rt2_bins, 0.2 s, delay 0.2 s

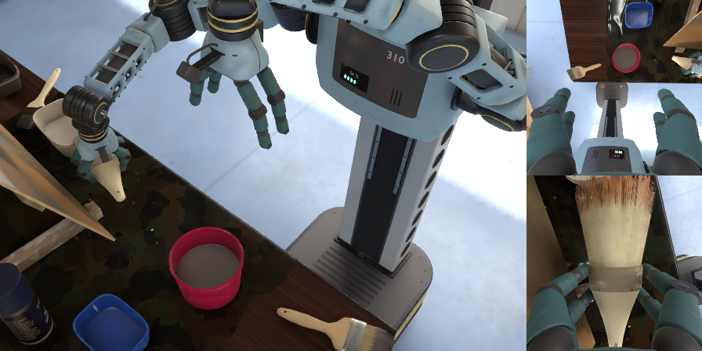R 492 -452 88, -6 -18 -98, -95 32 0, 63, tips 19 -38 131, 19 41 131, -19 36 131, -19 -33 131. L 475 -28 494, 0 0 -100, 0 -100 0, 112, tips 19 66 131, 19 -66 131, -19 -66 131, -19 66 131. Camera 870 357 985, -50 -43 -75, -65 76 0

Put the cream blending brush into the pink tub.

0 131 159 149 146 123 129 146 128 128 128 128 128 128 128 128 128 128 128 128 128 128 128 128 128 128 0 128 128 128 128 128 128 128 128 128 128 128 128
